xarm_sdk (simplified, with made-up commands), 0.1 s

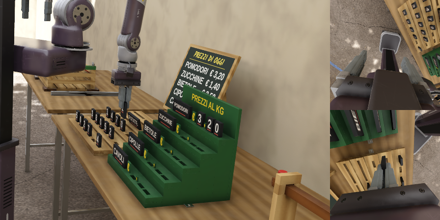R 241 -300 189, 1 1 -100, -70 71 0, 9. L 318 146 454, 0 0 -100, 0 -100 0, 94. Base. Camera -1201 -1001 545, 91 34 -22, 37 -92 9
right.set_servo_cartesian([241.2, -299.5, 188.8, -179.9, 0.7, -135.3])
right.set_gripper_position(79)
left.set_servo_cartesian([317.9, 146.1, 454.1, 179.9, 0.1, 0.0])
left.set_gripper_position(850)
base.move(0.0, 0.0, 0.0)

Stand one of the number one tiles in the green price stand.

right.set_servo_cartesian([224.7, -349.3, 210.1, -179.7, 0.0, -135.3])
right.set_gripper_position(0)
left.set_servo_cartesian([317.4, 146.3, 454.3, 180.0, 0.1, 0.0])
base.move(0.1, 0.2, 0.0)
